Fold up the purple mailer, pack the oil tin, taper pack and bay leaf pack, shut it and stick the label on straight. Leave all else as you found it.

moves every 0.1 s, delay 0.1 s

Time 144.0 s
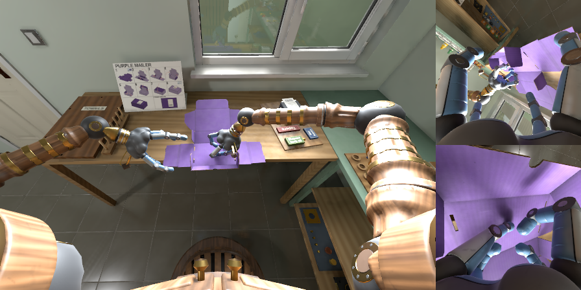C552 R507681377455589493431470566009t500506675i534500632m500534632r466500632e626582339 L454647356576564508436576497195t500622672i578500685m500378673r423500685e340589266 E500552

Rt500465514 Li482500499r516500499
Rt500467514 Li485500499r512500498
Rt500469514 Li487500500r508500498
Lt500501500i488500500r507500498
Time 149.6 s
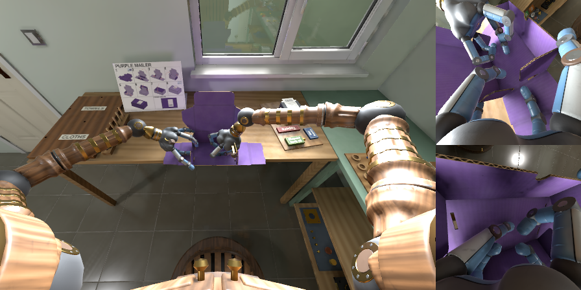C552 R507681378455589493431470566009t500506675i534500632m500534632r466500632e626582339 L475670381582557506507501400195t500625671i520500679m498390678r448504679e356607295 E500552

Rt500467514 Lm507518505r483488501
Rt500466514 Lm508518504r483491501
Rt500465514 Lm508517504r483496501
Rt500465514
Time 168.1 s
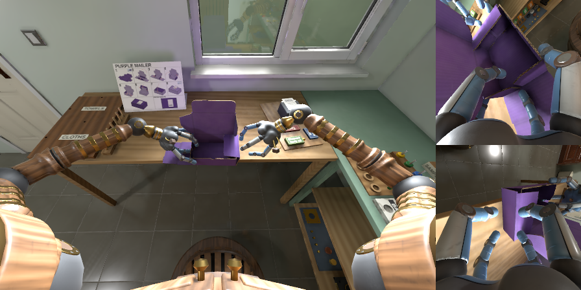C552 R542664378435576501447454572068t500456679i543500679m500544679r456500679e654614297 L475669382580559507506503400161t500594681i520500679m499413682r442493680e356605296 E500552

R474499500500500484500
R473498500500500481500e481462551
R474500499500500480500
R477500499500500481500
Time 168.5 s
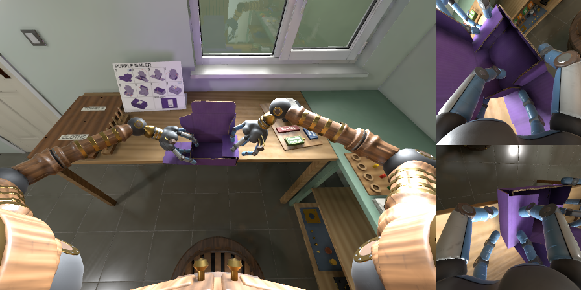C552 R532665378458591501437470572067t500456679i544500679m499543679r456500679e646600317 L475669382580559507506503400161t500594681i520500679m499413682r441493680e356605296 E500552

R481501499500500484500
R489501500500500491500
hold
R501500500499500499500m500502500
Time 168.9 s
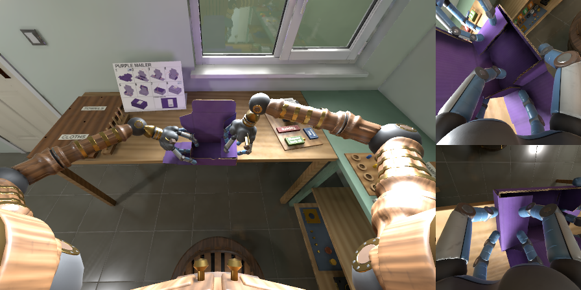C552 R527665378472596501434480572068t500456679i544500679m500543679r456500679e638593327 L475669382580559507506503400161t500594681i520500679m499413682r442493680e356605296 E500552

hold
hold
hold
Lm501499498r486506500
Lm502495497r486509500
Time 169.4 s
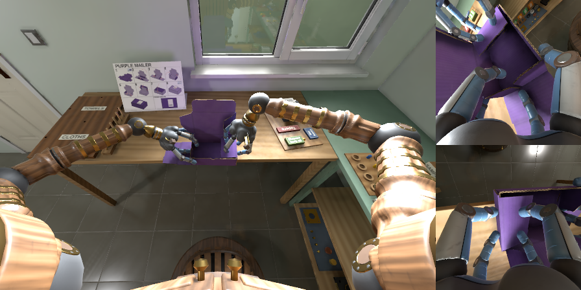C552 R527665378472596500434481572068t500456679i544500679m500544679r456500679e638593328 L475669382580559507506503400161t500594681i520500679m499413682r442493680e356605296 E500552

Lm503494496r485512500
Lm504496497r482512501
Lm503502498
Lm501508500r482509501
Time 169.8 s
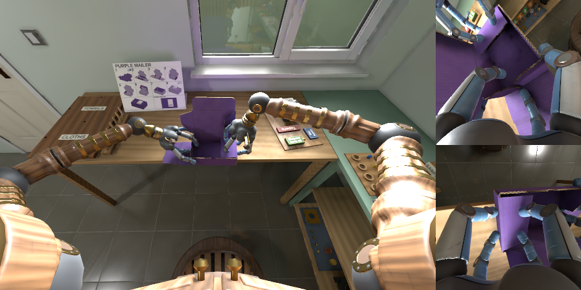C552 R527665378472596500434481572069t500456679i544500679m500544679r456500679e638593327 L475669382580559507505505400168t500594681i520500679m502406678r441499680e356605296 E500552

hold
R500500499
Lr487495499
Rm499500501 Lr486493499
Lr485491500
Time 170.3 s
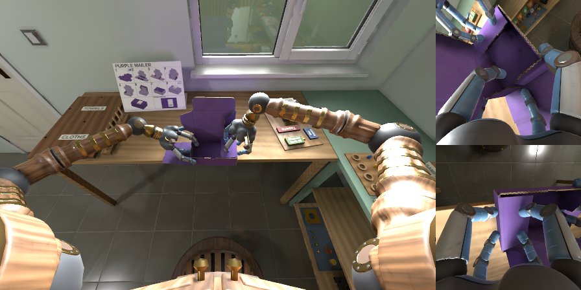C552 R527665378472596500434481572069t500456679i544500679m500544679r456500679e638593327 L475669382580559507505505400165t500594681i520500679m502410677r442498680e356605296 E500552

Lr482492501
hold
Lm499507501r482495500
Lm496516502r482498501
R500501500500500500500m500499500 Lm496517502r482500501
